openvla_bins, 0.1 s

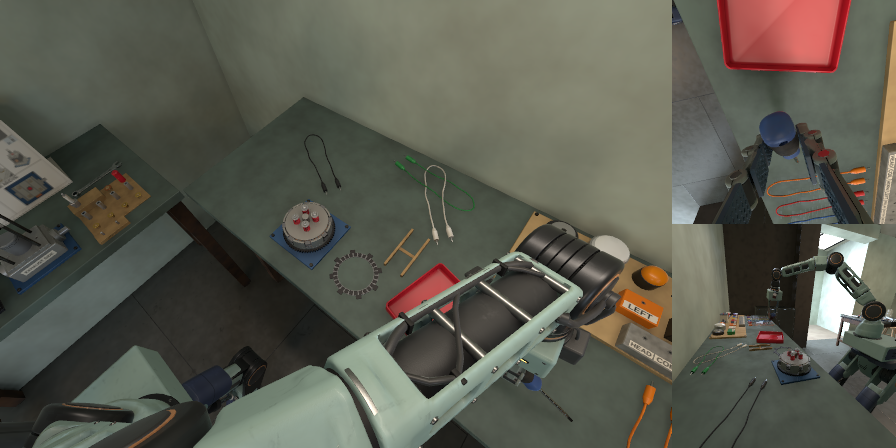R 288 220 480, 29 63 72, 60 -70 38, 32. Base. Camera 689, -9 -53 -84

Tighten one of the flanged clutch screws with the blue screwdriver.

113 119 120 146 106 138 42 128 128 128
